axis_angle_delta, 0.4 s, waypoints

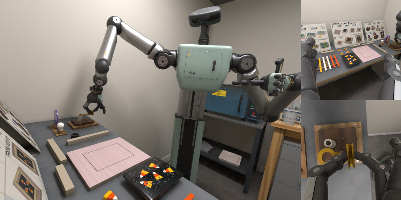R 214 -650 94, -27 -39 -88, -82 58 -1, 7, tips 0 -13 144, 23 78 144, 0 11 145, -23 78 145. L 424 137 346, 47 -88 -7, -88 -47 -5, 126, tips 0 76 145, 23 -74 147, 0 -74 147, -23 -74 147. Base. Camera 1000 -162 338, -98 -14 -17, -16 98 8

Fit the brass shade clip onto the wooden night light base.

right position: -0.2 0.1 0.1; gripper: 0.0; thumb: 0.0 1.9 -0.9; index: 0.0 0.0 0.0; middle: 0.0 -2.8 -1.6; ring: 0.0 -0.1 0.0
left position: 0.0 0.0 0.0; rotation: -0.67 -0.74 -0.02 0.1
base: 0.0 0.0 0.0
